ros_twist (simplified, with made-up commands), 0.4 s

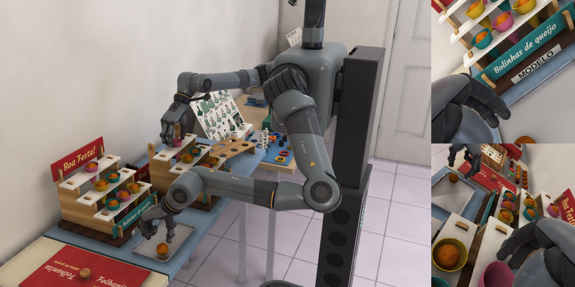R 509 67 197, 0 1 -100, 19 98 1, 54, tips 16 11 123, 27 82 125, 6 82 125, -13 41 66. L 347 445 69, 0 -1 -100, -100 -3 0, 46, tips 17 -16 124, 26 -78 125, 6 -78 125, -13 -40 67. Base. Camera -256 1287 837, 40 -81 -42, -90 -44 -1

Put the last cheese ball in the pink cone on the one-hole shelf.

right_twist: {linear: {x: 0.001, y: -0.002, z: 0.042}, angular: {x: 0.00, y: 0.00, z: -0.02}}
right_gripper: {position: 0.050}
right_thumb: {thumb_x: 0.000, thumb_y: 0.009, thumb_z: 0.000}
right_index: {index_x: 0.000, index_y: -0.008, index_z: 0.000}
right_middle: {middle_x: 0.000, middle_y: -0.008, middle_z: 0.000}
right_ring: {ring_x: 0.000, ring_y: -0.001, ring_z: 0.003}
left_twist: {linear: {x: -0.009, y: -0.003, z: -0.033}, angular: {x: 0.00, y: 0.00, z: 0.00}}
left_gripper: {position: 0.046}
left_thumb: {thumb_x: 0.000, thumb_y: 0.000, thumb_z: 0.000}
left_index: {index_x: 0.000, index_y: 0.000, index_z: 0.000}
left_middle: {middle_x: 0.000, middle_y: 0.000, middle_z: 0.000}
left_ring: {ring_x: 0.000, ring_y: 0.000, ring_z: 0.000}
cmd_vel: {linear: {x: 0.000, y: 0.000}, angular: {z: 0.000}}
